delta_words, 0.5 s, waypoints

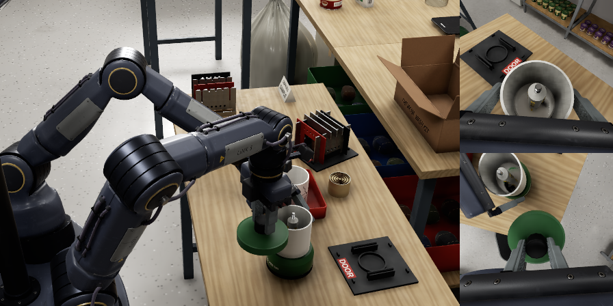R 75 847 978, 0 100 -1, 52 -1 -85, 34. L 154 973 1091, 54 70 -47, -65 0 -76, 110. Base. Camera 1920, 0 57 82, 100 -1 0

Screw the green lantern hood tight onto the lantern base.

R right 58 down 1 away 90 ccw 12 close 34 L left 4 down 20 away 3 tipnear 12 tipright 14 B500500500
